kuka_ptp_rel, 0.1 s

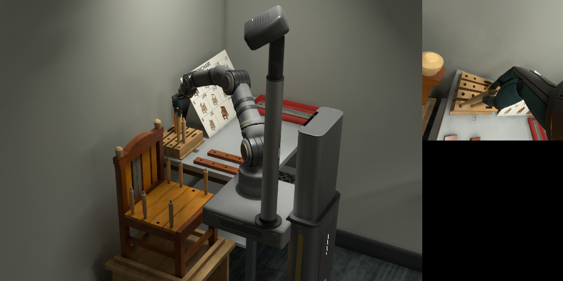R joints 42 43 15 73 -17 29 9, 580 -307 524, 1 0 -100, 86 -51 1, 5, tips 13 26 104, 13 51 105, 5 38 53. Torso joints 569. Base. Camera -818 1865 1782, 44 -77 -47, -87 -50 0

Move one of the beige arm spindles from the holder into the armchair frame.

PTP_REL {A1 -0.98, A2 -4.12, A3 -0.30, A4 6.26, A5 -0.26, A6 -2.57, A7 1.27}
GRIP(0.0)
